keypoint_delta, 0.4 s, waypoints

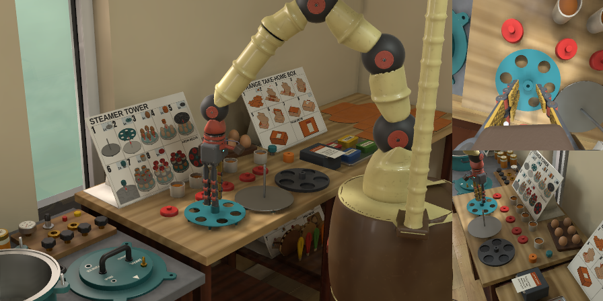R -32 858 1842, 0 100 0, 40 0 92, 40. Base. Camera 928, 0 36 93, 100 0 0

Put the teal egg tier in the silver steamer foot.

R499529499 B500500500
